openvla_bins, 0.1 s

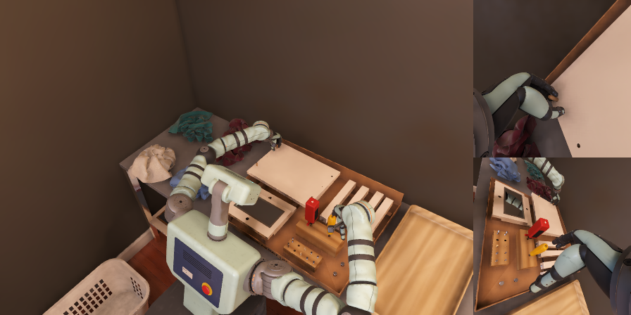R 348 230 1266, 9 72 69, -7 -68 73, 81, tips 13 -10 103, 18 89 104, 3 90 105. L 200 -51 1893, 9 71 70, -65 58 -50, 23, tips 13 -22 104, 18 -58 106, 4 -58 106. Base. Camera 1373, -9 -72 -69

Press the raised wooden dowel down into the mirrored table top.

128 128 128 128 128 128 255 128 128 128 128 128 128 128 128 128 126 130 127 128 128 128 67 128 128 128 128 128 128 128 128 128 128 128 128
